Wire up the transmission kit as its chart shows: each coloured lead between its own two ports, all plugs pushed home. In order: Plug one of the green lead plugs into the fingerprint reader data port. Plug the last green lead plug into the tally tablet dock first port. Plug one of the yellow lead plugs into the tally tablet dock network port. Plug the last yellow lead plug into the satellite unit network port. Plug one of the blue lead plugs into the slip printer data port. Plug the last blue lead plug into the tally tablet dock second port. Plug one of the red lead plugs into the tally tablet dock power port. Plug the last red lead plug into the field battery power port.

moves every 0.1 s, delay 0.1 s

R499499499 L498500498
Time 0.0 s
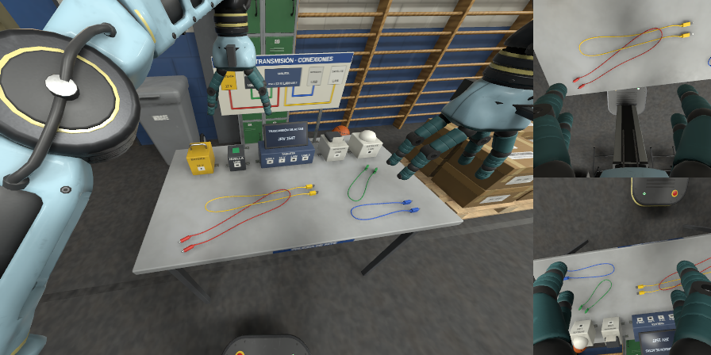C544 R571549312500600500400500498112t519434631i519566631m481566631r481434631e606505245 L481542357500600500600500502112t519566631i519434631m481434631r481566631e453516291

L499501498500501499500
L502505499499502496500
L507511502499505491500
L514518504498509484500
L523524505497513475500
L532526504497515466500e471509510
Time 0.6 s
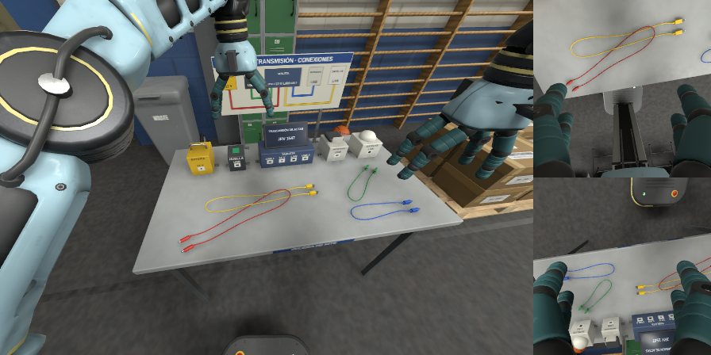C544 R571548312500600500400500498112t519434631i519566631m481566631r481434631e606505245 L484546358511599498599489496112t519566631i519434631m481434631r481566631e449517293

L540523502497514458500e463511510
L545514499498512449500e455514510
L547499496498507442500e446519509
L542480496499500435500e439524506
L530461500498490432500e433528501
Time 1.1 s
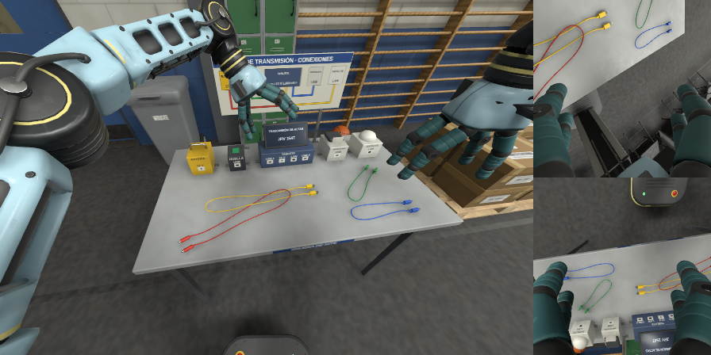C544 R571549312500600500400500498112t519434631i519566631m481566631r481434631e606505245 L506551359573567488564426481112t519566631i519434631m481434631r481566631e431523296

L511446506496480432500e429533495
L487439513492470436500e427536488
L462443518486462444500e426539479
L441458519479457454500e427540469
L426483513472456467500e430541460
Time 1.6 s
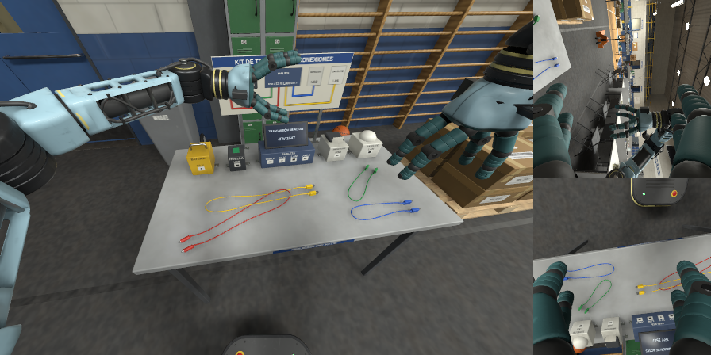C544 R571548312500600500400500498112t519434631i519566631m481566631r481434631e606505244 L505529364598495518495400498112t519566631i519434631m481434631r481566631e402536290

L420512501465457481500e434539450
L417542487458461494500e440534441
L413567476450464502500e448524434
L404586468442466506500e457516430
L393596461436463505500e465509428
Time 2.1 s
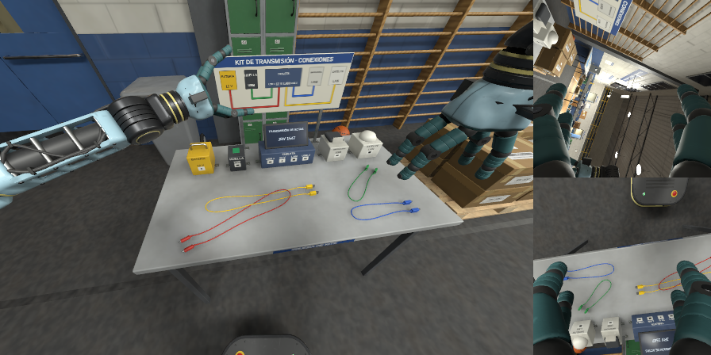C544 R572548312500600500400500498112t519434631i519566631m481566631r481434631e607505245 L466544363565510576463417542112t519566631i519434631m481434631r481566631e378549266

L383597452433458501500
L379592439434453497500
L382581426437449495500
L392568414441448494500
L408554406446450495500
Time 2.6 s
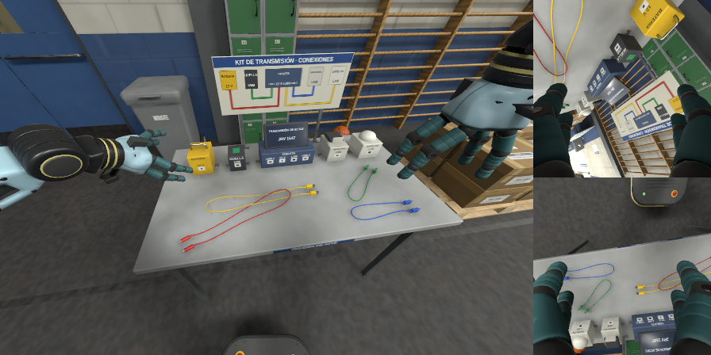C544 R572548312500600500400500498112t519434631i519566631m481566631r481434631e607505245 L422578342524570567428466561112t519566631i519434631m481434631r481566631e370551237

L425540403451454496500
L442529406457459497500
L456519414463464498500e505501465
L468512426469470499500e506502473
L478506440475477500500e504504480
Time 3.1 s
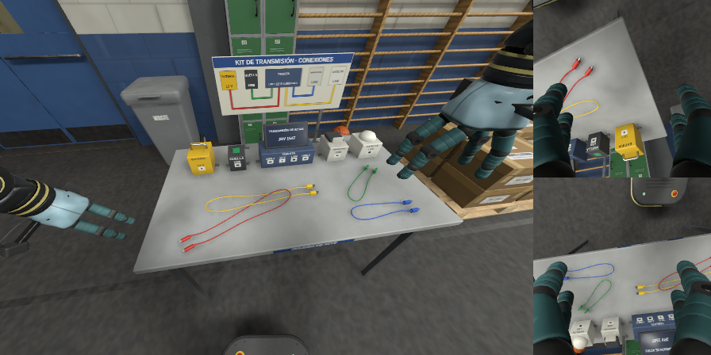C544 R572548313500600500400500498112t519434631i519566631m481566631r481434631e607505246 L395594303502598521402498517112t519566631i519434631m481434631r481566631e373551218

L486503456481483500500
L492501472488490501500
L496500485
L498500493497498501500
hold
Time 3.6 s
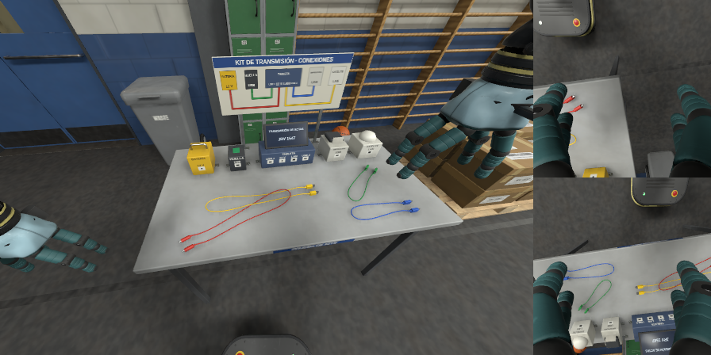C544 R572548313500600500400500498112t519434631i519566631m481566631r481434631e607505246 L390595288500600501400500499112t519566631i519434631m481434631r481566631e374551214

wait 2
L501499499
Rt500501500i500499500m500499500r500501500
R502502501t500512500i500488500m500488500r500512500
R504506504
R504507506t500511499i500489499m500489499r500511499
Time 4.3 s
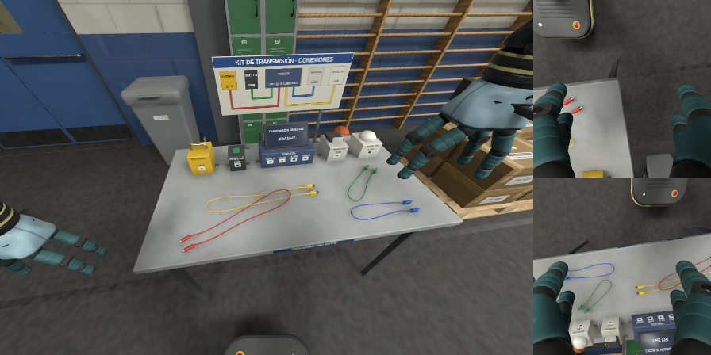C544 R572549313500600500400500498102t519441632i519560632m481560632r481440632e607505246 L390595288500600500400500498112t519566631i519434631m481434631r481566631e374551214

R503505504t500511499i500490499m500490499r500510499
Rt500512500i500489500m500489500r500511500
Rt500513500i500488500m500488500r500512500
Rt500513500i500488500m500488500r500512500
Rt500512500i500488500m500488500r500512500
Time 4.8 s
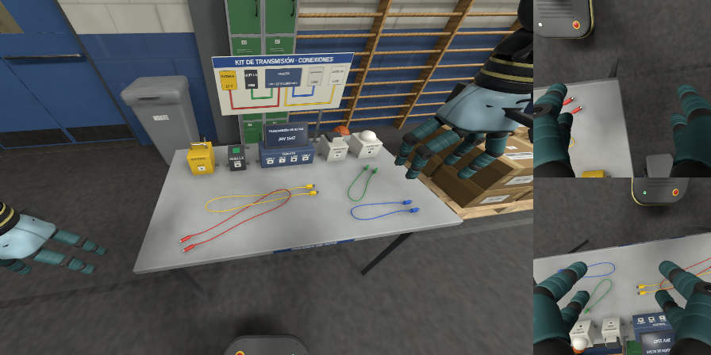C544 R572550314500600500400500498063t519462631i519541631m481541631r481459631e607505247 L390595288500600500400500498112t519566631i519434631m481434631r481566631e374551214

Rt500512500i500488500m500488500r500512500
Rt500512500i500488500m500488500r500512500
Rt500512500i500488500m500488500r500512500
R501499498t500512500i500488500m500488500r500512500
Rt500505500i500488500m500488500r500512500
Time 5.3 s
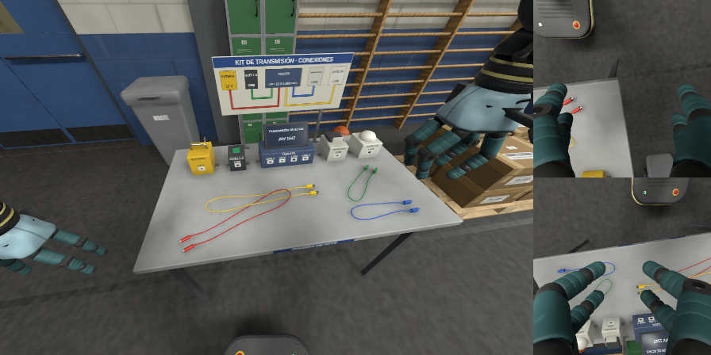C544 R572550315500600500400500498031t519479631i519526631m481526631r481474631e607505247 L390595288500600500400500498112t519566631i519434631m481434631r481566631e374551214

Rt500505500i500494500m500494500r500506500
Ri500494500m500494500r500506500
Rt500504499i500494498m500494498r500506498
Rt500511495i500483493m500483493r500517493
Rt500504499i500494498m500494498r500506498 L500499499
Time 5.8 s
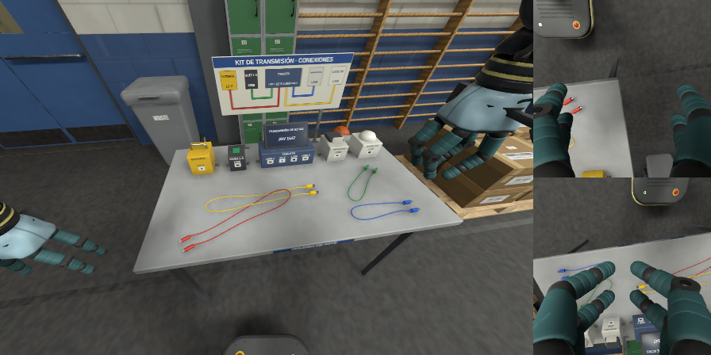C544 R573550314500600500400500498006t519489630i519511629m481511629r481489629e607505247 L390595288500600500400500498112t519566631i519434631m481434631r481566631e374551214

R500494499t500498501i500502501m500502501r500498501e500494500 L500494499e500494501
R500485499t500494503i500507504m500507504r500493504e500486500 L500485499e500485501
R501476498e500478500 L501476499e500478501
R501473498i500503501m500503501r500497501e500474500 L501472499e500474501
R501475498e501474500 L501474499e500474500
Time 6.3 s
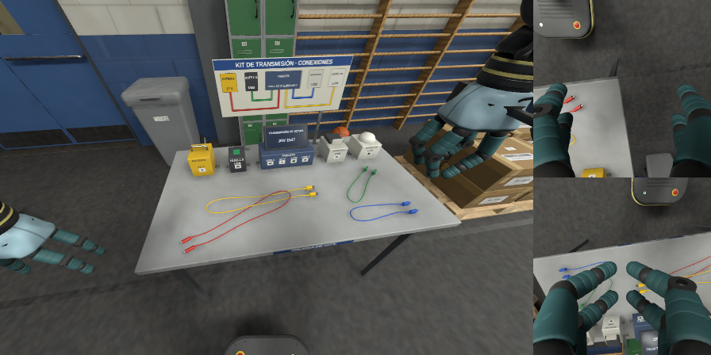C544 R573550314500600500400500498010t519486631i519513631m481513631r481487631e607504246 L390595288500600500400500498112t519566631i519434631m481434631r481566631e374550214

R501482499e500481500 L500482499e500480500
R500491499
R500497499
hold
hold
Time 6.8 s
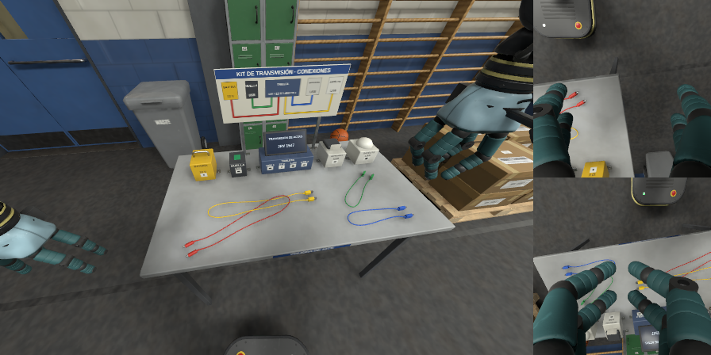C544 R573550314500600500400500498012t519486631i519514631m481514631r481486631e607505246 L390595288500600500400500498112t519566631i519434631m481434631r481566631e374551214

hold
B503500501
B511500503
B521500506
B532499509
B542499512
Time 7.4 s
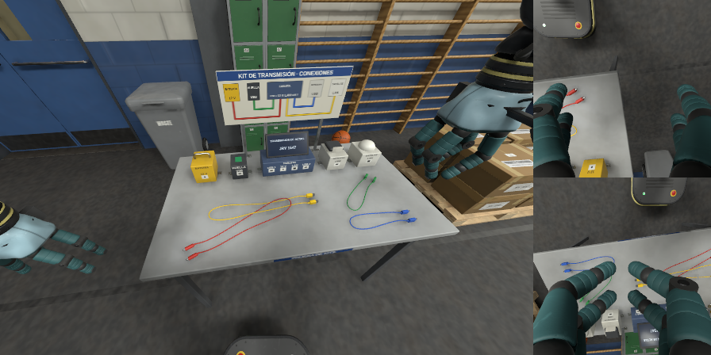C543 R573550315500600500400500498012t519486631i519514631m481514631r481486631e607505248 L390595289500600501400500498112t519566631i519434631m481434631r481566631e374551216

L501501504 B550500514
B555500516
B558500517
B560499517
B560499516
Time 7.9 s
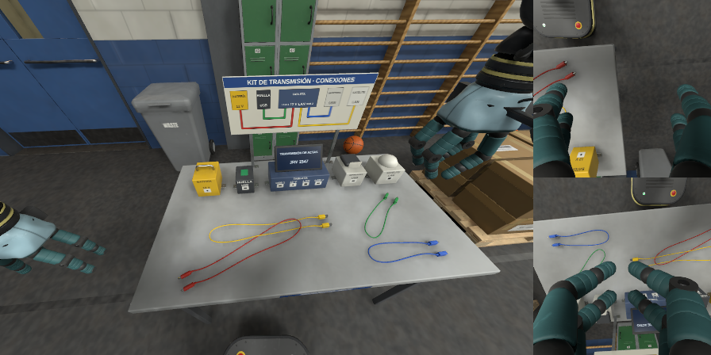C544 R573550314500600500400500498012t519486631i519514631m481514631r481486631e607505247 L390595288500600500400500498112t519566631i519434631m481434631r481566631e374551214

B557500516
B552500515
B545500513
B536499510
B526500507
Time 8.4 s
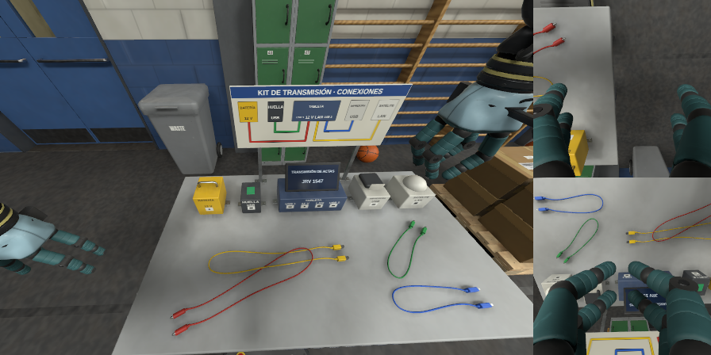C544 R573550314500600500400500498012t519486631i519514631m481514631r481486631e607505245 L390595287500600500400500498112t519566631i519434631m481434631r481566631e374551212

B515500504
hold
hold
hold
hold
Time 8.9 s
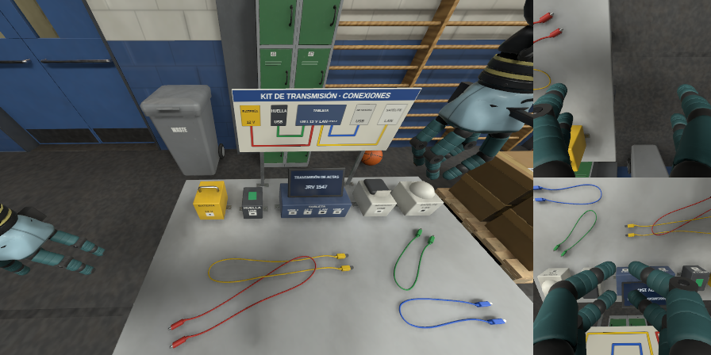C544 R573550314500600500400500498012t519486631i519514631m481514631r481486631e607505247 L390595288500600500400500498112t519566631i519434631m481434631r481566631e374551214

hold
hold
hold
hold
hold
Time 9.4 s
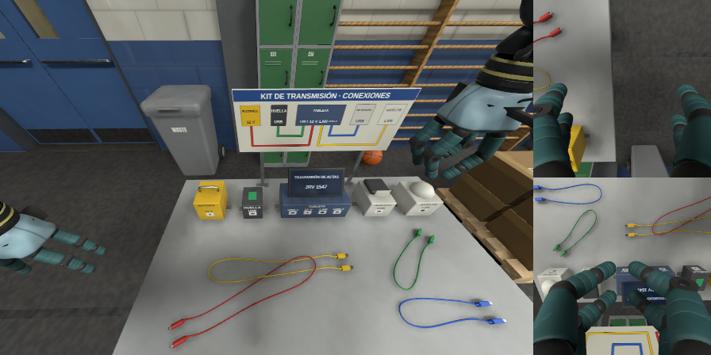C544 R573550314500600500400500498012t519486631i519514631m481514631r481486631e607505246 L390595288500600500400500498112t519566631i519434631m481434631r481566631e374551214

R500500499
R500502501501498503500e501501499
R499503504503496506500e503502496
R499505506505494511500e505504492
R498506509508492515500e507506489
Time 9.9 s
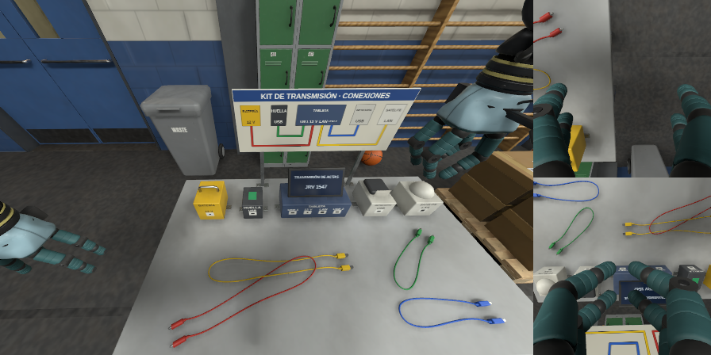C544 R572551316494600502400494494012t519486631i519514631m481514631r481486631e607506245 L390595288500600500400500498112t519566631i519434631m481434631r481566631e374551214

R498507512511490519500e509509486
R498506518517489523500e510511483
R500505524522488525500e512514481
R504501531529490526500e513517479
R510498538536492525500e515520478
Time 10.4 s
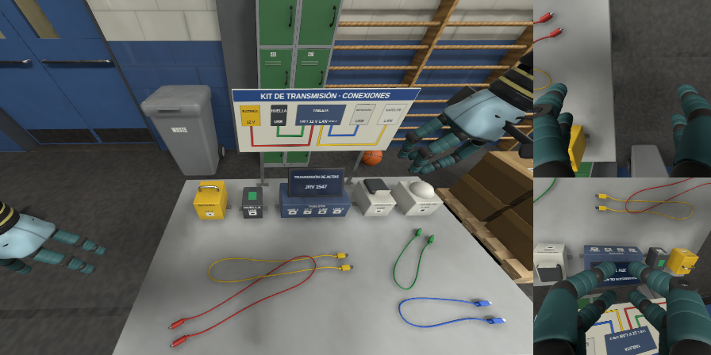C544 R570553324462590521409467474012t519486631i519514631m481514631r481486631e612510239 L390595288500600500400500498112t519566631i519434631m481434631r481566631e374551214

R520494543542497523500e515523477
R532493547547503519500e516527477
R548494548550511513500e516531477
R564500546549519506500e515533479
R579512541545528498500e514535482
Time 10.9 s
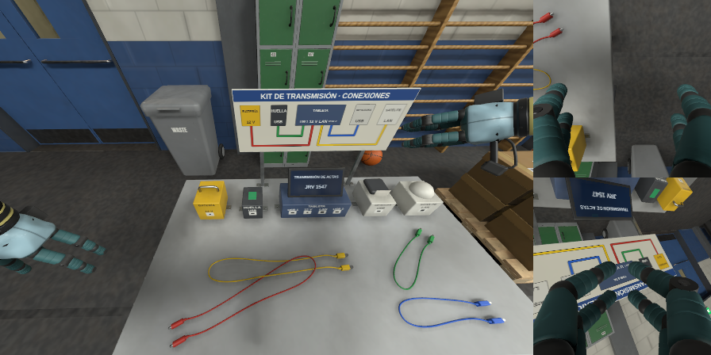C544 R583550345445548568417468455012t519486631i519514631m481514631r481486631e618521231 L390595288500600500400500498112t519566631i519434631m481434631r481566631e374551214

R592529532537537490500e513537485
R599551520525543483500
R600575504510547476500e511540493
R592598486493547471500e509538498
R579618466476543467500e507535504
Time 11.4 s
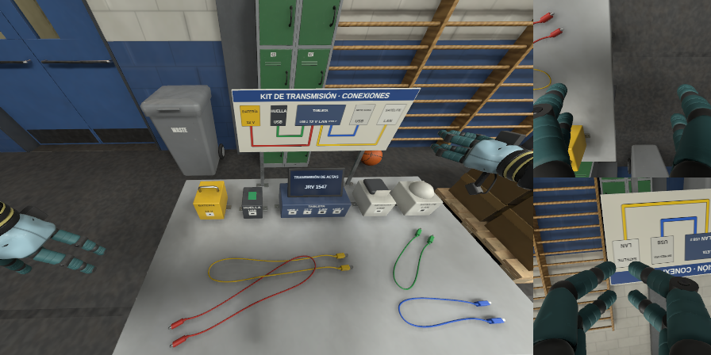C544 R623571354501525597400500501012t519486631i519514631m481514631r481486631e623538227 L390595288500600500400500498112t519566631i519434631m481434631r481566631e373551214

R563632444458538467500e506533508
R550637420442532473500e505532509 Le499502501
R540627403434528487500e504529508 Le499501501
R530602402438525505500e503522506
R519571415452525521500e501515503 Le499499500
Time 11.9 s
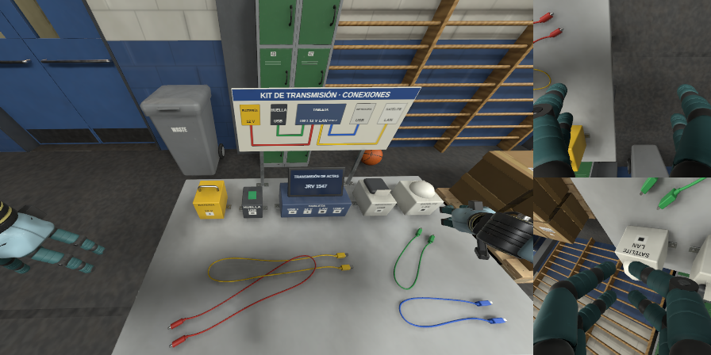C544 R648626320551576541414543526012t519486631i519514631m481514631r481486631e625549229 L390594288500600500400500498112t519566631i519434631m481434631r481566631e373551214

R509545434469525532500e501509500
R500526453482526536500e500507498
R494513470492525537500e499506496
R490503482498523536500e499506496
R489496492503521534500e499505496
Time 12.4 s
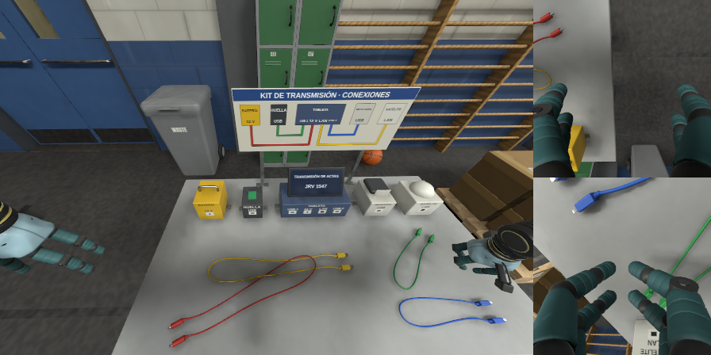C544 R647636303519597511412512547012t519486631i519514631m481514631r481486631e625552227 L390594288500600500400500498112t519566631i519434631m481434631r481566631e373551214

R488491499506518532500e499504497
R489488504508516529500e499504497
R491486506509513525500
R493486507509511521500
R495487507508508516500
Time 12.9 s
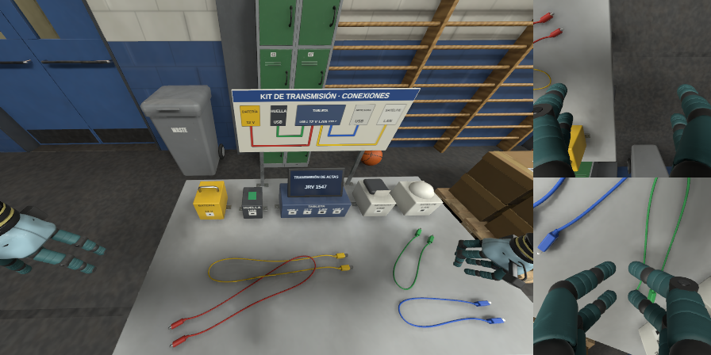C544 R642633304483597520427474564012t519486631i519514631m481514631r481486631e624555226 L390595288500600500400500498112t519566631i519434631m481434631r481566631e373551214

R496489506506506512500
R497491504505504508500
hold
hold
hold
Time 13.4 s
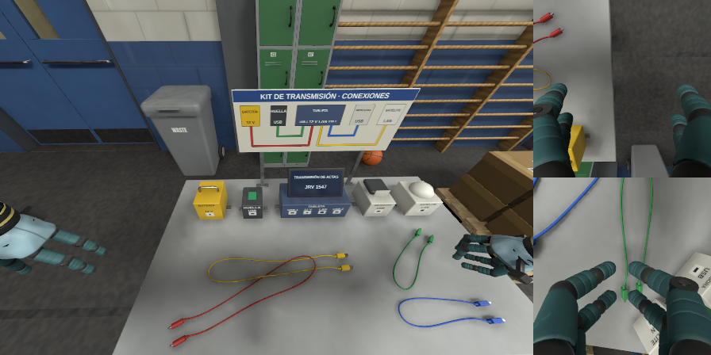C544 R641629306474593527435462566012t519486631i519514631m481514631r481486631e624556225 L390595288500600500400500498112t519566631i519434631m481434631r481566631e373551214

hold
hold
hold
R499500500
hold
hold
R499499500
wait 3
R500504508
R500509518
R500515532
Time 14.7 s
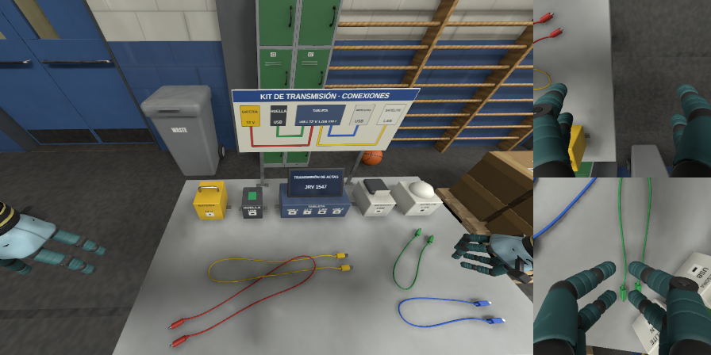C544 R640630308473593527435462566012t519486631i519514631m481514631r481486631e625556228 L390595288500600500400500498112t519566631i519434631m481434631r481566631e373551214

R500519542
R499521545500500500500
R499521541
R500518532
R500514523
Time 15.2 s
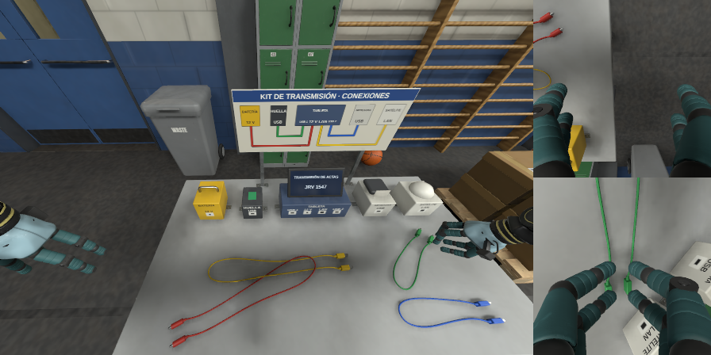C544 R640638324472592526435462566012t519486631i519514631m481514631r481486631e625555248 L390595288500600500400500498112t519566631i519434631m481434631r481566631e373551214

R500508513
hold
R500501501
hold
hold
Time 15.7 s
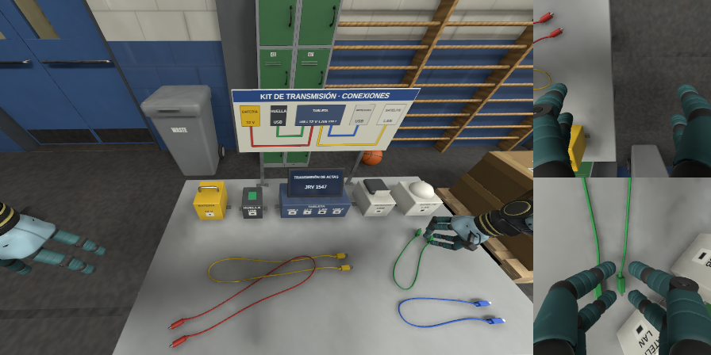C544 R640641329473592527435462566012t519486631i519514631m481514631r481486631e624556253 L390595288500600500400500498112t519566631i519434631m481434631r481566631e373551214

hold
R502511505
R504522511500499500500
R505529513500498500500
R504528512
R503522507500499499500
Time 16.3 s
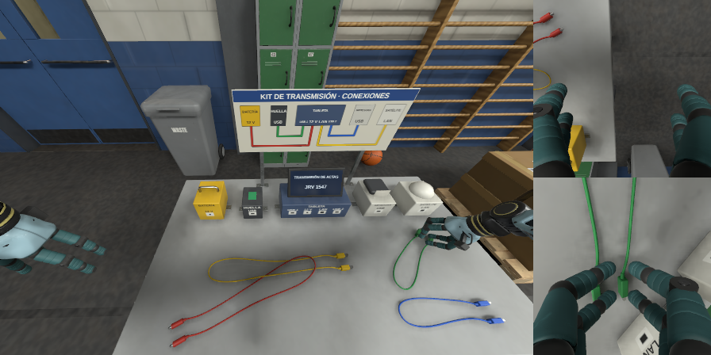C544 R641649332472592526434462565012t519486631i519514631m481514631r481486631e621560262 L390595288500600500400500498112t519566631i519434631m481434631r481566631e373551214

R501515503e494513509
R498508502
R495505504500500500500
R493503506497500497500r500495502
R492503507493500494500r500494503
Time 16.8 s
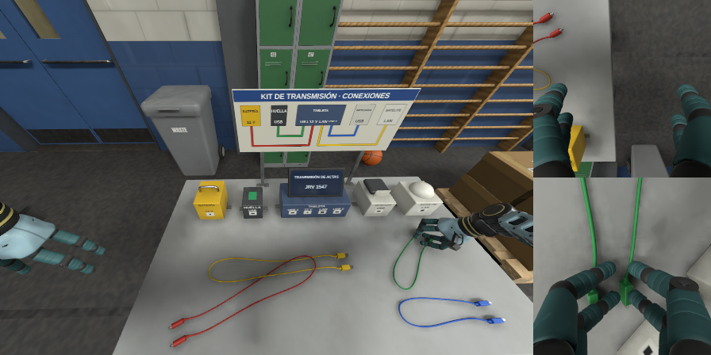C544 R641653335473593526433463565012t519486631i519514631m481514631r481490629e619563266 L390595288500600500400500498112t519566631i519434631m481434631r481566631e374551214

R493503506489500490500r500493503
R493504505487500487500m500499500r500494502
R495503504486500486500m500498500r500495502
R496503503486500486500m500497500
R497503503488500487500m500496500r500498501
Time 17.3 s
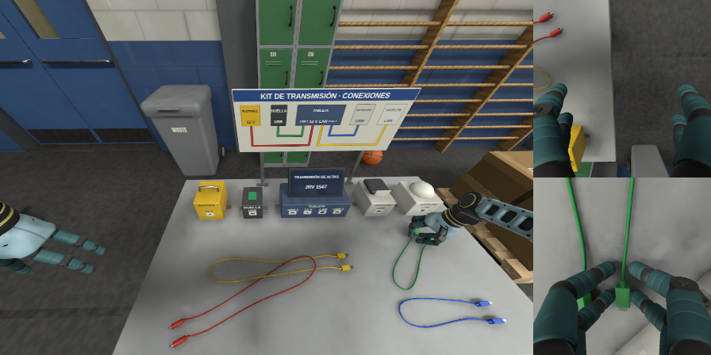C544 R638654337491599508429488569012t519486631i519514631m481516632r481484632e616561271 L390595288500600500400500498112t519566631i519434631m481434631r481566631e374551214

R497504503490500488500
R498504502493500492500m500496499r500499500
hold
Rr500501499
Rr500502499
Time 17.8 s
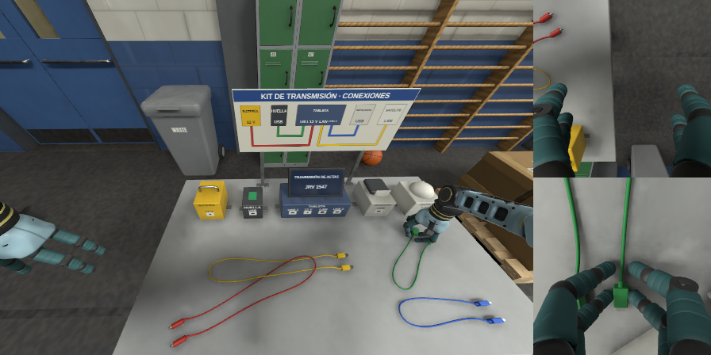C544 R638655337501600500428500569012t519486631i519514631m481514631r481482632e614561276 L390595288500600500400500498112t519566631i519434631m481434631r481566631e374551214

Rr500503499
hold
Rt500505500i500495501r500501500
Ri500495500m500499500
Rt500505500i500495500
Rt500506500i500494500
Rt500505500i500495500
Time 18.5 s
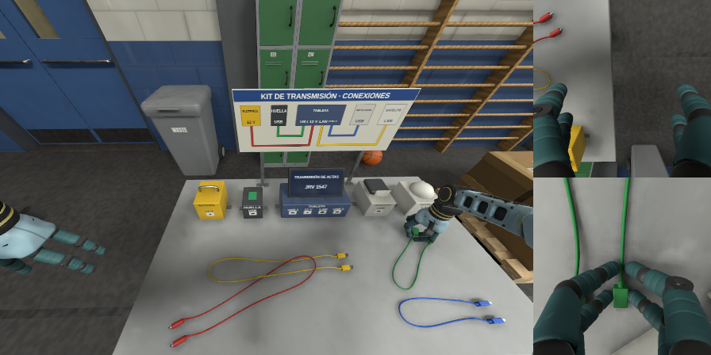C544 R638655337500600500428500569000t519492631i519509631m481514631r481482632e614561276 L390595288500600500400500498112t519566631i519434631m481434631r481566631e374551214

Rt500501499i500499499m500498499r500502499
Rt500513493i500480489m500477490r500523490
Rt500524485i500465475m500462476r500539477
R500499498t500530479i500459464m500455465r500546466
R500489498
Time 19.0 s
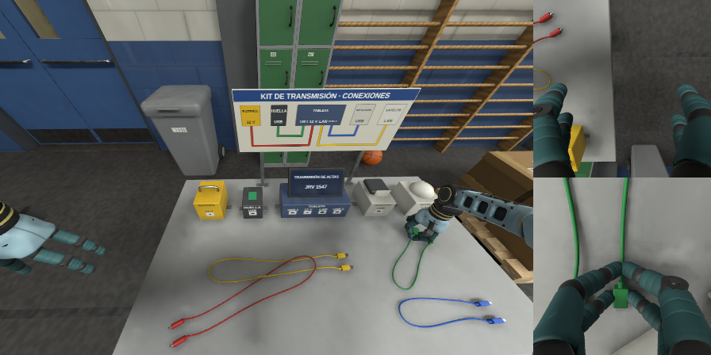C544 R638655337500600500428500569000t519496630i519505630m481512631r481485631e614561276 L390595288500600500400500498112t519566631i519434631m481434631r481566631e374551214

R497477498t500528479
R487461498500498500500
R471454497500496500500t500527480r500544466
R452461496500493500500
R451475496500493500500
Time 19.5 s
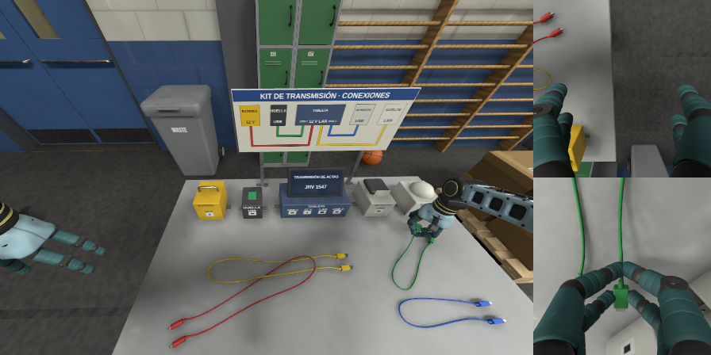C544 R632643337501600500426500568000t519496629i519505630m481512631r481485631e618553268 L390595288500600500400500498112t519566631i519434631m481434631r481566631e373551214

R466489498
R484496499
R495499499499499501500
Rt500523484i500464471m500460471r500540472
Rt500518488i500471479m500467479r500534480
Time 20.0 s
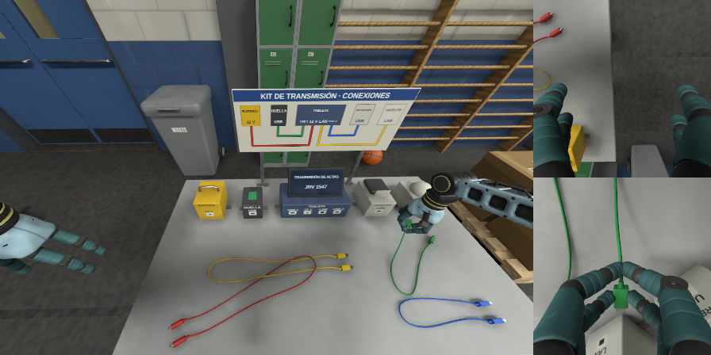C544 R622639336501600500423501563000t519496629i519505630m481512631r481485631e619552266 L390595288500600500400500498112t519566631i519434631m481434631r481566631e373551214

R500499499500500500500t500512492i500479486m500474486r500526487
R495499499t500506496i500489493m500483493r500517493
R485497499500498500500t500499500i500499499m500493498r500507498
R470496498500495500500t500498500i500501499m500494498r500506498
R452496497501493500500
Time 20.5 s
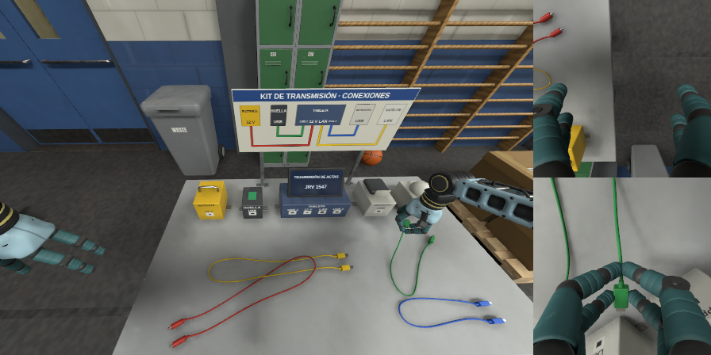C544 R616638336501600500421501561000t519493630i519507630m481513632r481483631e619552266 L390595288500600500400500498112t519566631i519434631m481434631r481566631e373551214

R438496496501491500500
R429497496500490500500t500510495i500485492m500478490r500522491
R426498495500489500500t500521487i500470478m500463476r500538477
R426499495500489501500t500524483i500466471m500457467r500544469
R426499495500489501500t500518488i500473479m500464475r500537477
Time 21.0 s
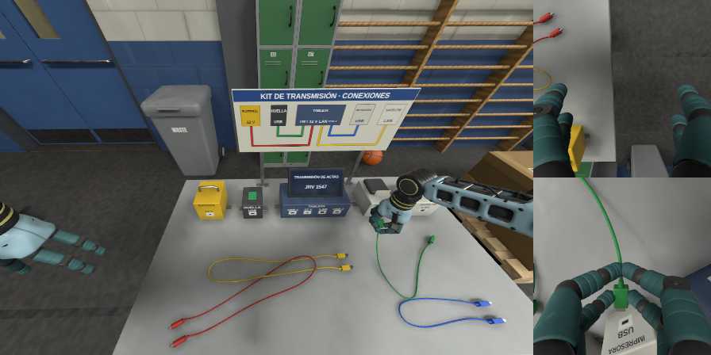C544 R588638334502600501413501549000t519495628i519505628m481512631r481485631e618551270 L390595288500600500400500498112t519566631i519434631m481434631r481566631e374551214

R427499496500489501500t500511493i500481487m500471483r500529484
R427499495500489501500t500505497i500490494m500480490r500520491
R427499496500489501500t500499500i500500499m500489495r500510496e475497534
R427499496500489501500t500496502i500504502m500494498r500506498
R427500496500488501500
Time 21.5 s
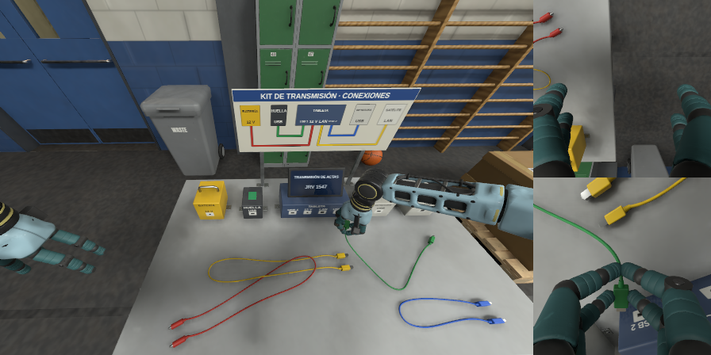C544 R560637333501600501407501536000t519493628i519507628m481513632r481484631e609551283 L390595288500600500400500498112t519566631i519434631m481434631r481566631e374551214

R427500496500488501500
R427500496500489501500t500510495i500486492m500478489r500522490e459502535
R427500496501489501500t500522487i500470478m500462476r500537477e455503534
R427500496501489501500t500526481i500464467m500455463r500545465e450503532
R427500496501489501500t500520486i500471476m500460471r500540472e446505528
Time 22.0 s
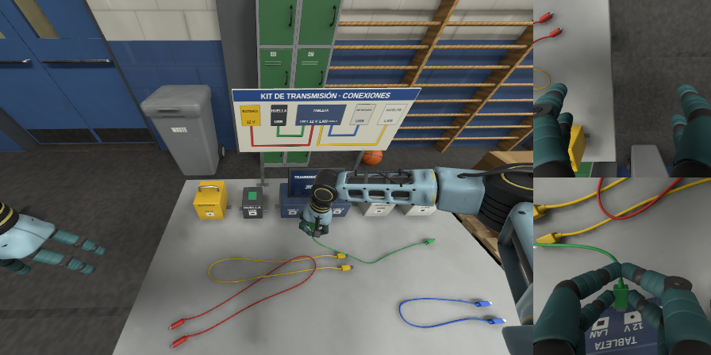C544 R530638331501600501402501521000t519495627i519504627m481512631r481485631e591552297 L390595288500600500400500498112t519566631i519434631m481434631r481566631e374551214

R427501496500489501500t500514492i500478485m500467480r500534481e443506525
R427501496500489501500t500508496i500487492m500475487r500525488
R427502496501489501500t500502500i500496498m500484493r500516494
R428504497501489501500t500495502i500505502m500494498r500507498
R430509498501489501500i500505502r500507498
